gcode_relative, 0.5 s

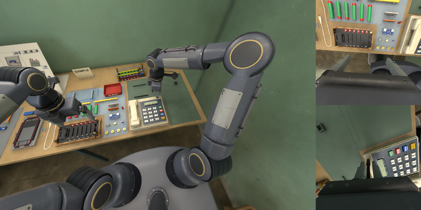R 456 -95 76, -1 -1 -100, -97 25 0, 22. L 301 265 178, 0 0 -100, 0 -100 0, 110. Base. Head -12 57. Camera 40 -13 607, 53 -11 -84, -20 -98 0

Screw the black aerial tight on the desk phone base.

T1 G91 G1 X0.1 Y-0.1 Z31.7 A0.0 B0.0 C0.0 S47.4
